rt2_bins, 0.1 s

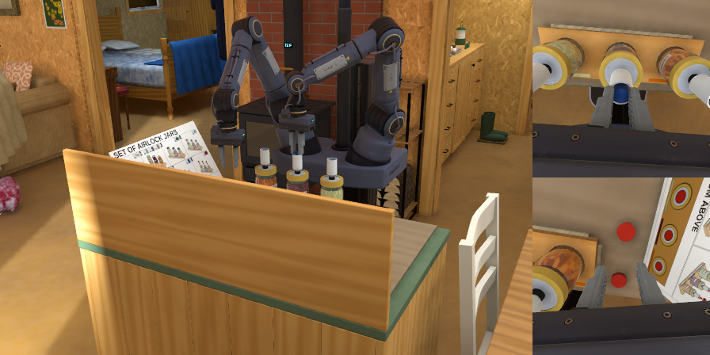R 437 -217 161, 0 1 -100, 26 -97 -1, 36. L 375 16 224, 0 0 -100, 0 -100 0, 18. Base. Camera 1903 857 783, -79 -50 -35, -52 85 -3

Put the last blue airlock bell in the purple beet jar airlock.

0 128 128 128 128 128 128 172 128 128 128 128 128 128 128 128 128 128
